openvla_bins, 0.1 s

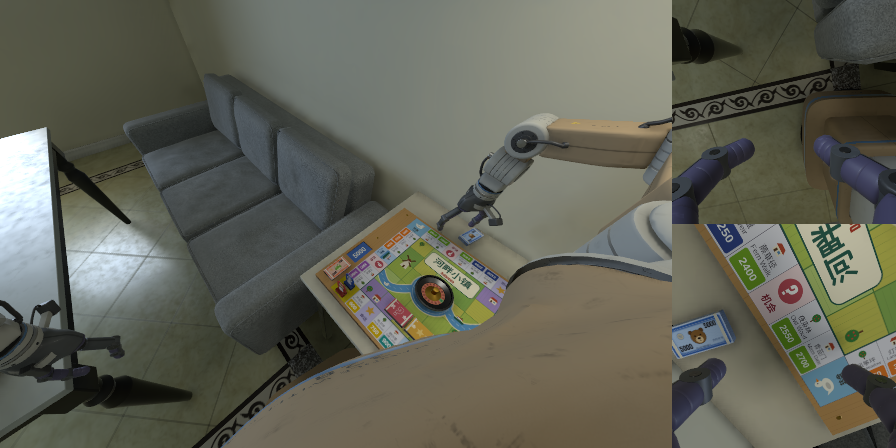R 370 4 685, -2 56 83, -99 11 -10, 86, tips 0 -51 146, 0 51 146. L -484 282 458, 0 63 77, 87 -39 31, 43, tips 0 30 146, 0 -30 147. Base. Camera 640, 0 -63 -78

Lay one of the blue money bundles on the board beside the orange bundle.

141 126 131 128 150 153 173 128 128 128 128 128 128 128 128 128 128 128 128 88 128 128 128 128 128 128 128 128 128
